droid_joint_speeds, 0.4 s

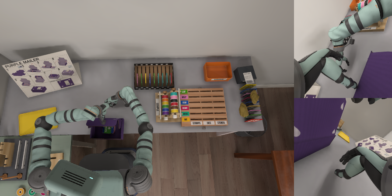R joints 57 18 -39 48 124 -88 -46, 514 -15 853, -20 23 -95, -4 97 24, 25, tips 12 20 104, 17 58 105, 4 59 105. L joints 72 31 -57 110 89 -105 92, 429 -25 1008, -19 1 -98, -87 47 17, 80, tips 13 7 104, 18 -86 105, 4 -86 105. Torso joints 287. Base. Camera 177 -280 2206, 27 0 -96, -2 -100 -1

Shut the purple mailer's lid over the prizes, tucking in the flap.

[0.00, -0.01, 0.00, -0.02, 0.00, 0.00, -0.01, 0.68, 0.000, 0.000, 0.000, 0.000, 0.000, 0.000, 0.000, 0.000, 0.000, -0.31, -0.03, -0.27, 0.44, -0.75, 0.02, 0.13, 0.01, 0.000, 0.000, 0.000, 0.000, 0.000, 0.000, 0.000, 0.000, 0.000, 0.002, 0.000, 0.000, 0.000]
